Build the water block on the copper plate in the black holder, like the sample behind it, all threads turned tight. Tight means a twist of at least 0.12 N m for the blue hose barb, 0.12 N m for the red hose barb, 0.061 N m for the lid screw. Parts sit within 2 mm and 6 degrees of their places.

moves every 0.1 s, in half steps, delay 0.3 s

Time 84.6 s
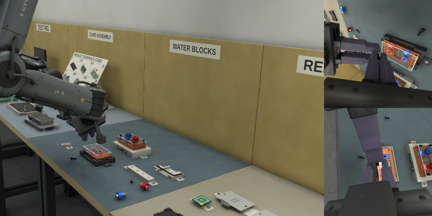C514 R443600544480570568575466557018e419530434 L440597546560572464472561574006e325526580

R507478477496504502500
R520472462486508504500 L506500500500498506500
R541480448473514506500e506494484 L514502502502494515500
R561492439465520506500e518502495 L529504504506488527500
R575504433462524507500e533508502 L544510504508480539500
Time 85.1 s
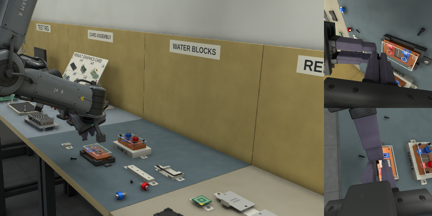C514 R444597541481572567576468556018e418528431 L440597546559572464471561574006e325527580

R582512431461526505500e542514510 L554516502510476546500
R585514431460526503500e547516520 L558516503513474549500
R584516432460526503500e548518527 L553518504516474549500
R583516430462528501500e549518532 L548520503518472546500
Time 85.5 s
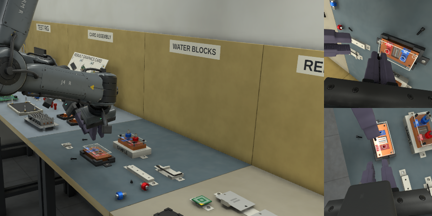C514 R458596527486586549586486549018e424529431 L447599546545585474450548572006e340534573

R581514433462530498500e552516535 L538524502518474540500
R577514437464528498500e572510521 L523526501518478534500
R569514446469524496500e595496498 L509524502513482525500
R557510454474520496500e606482479 L503520500507490514500
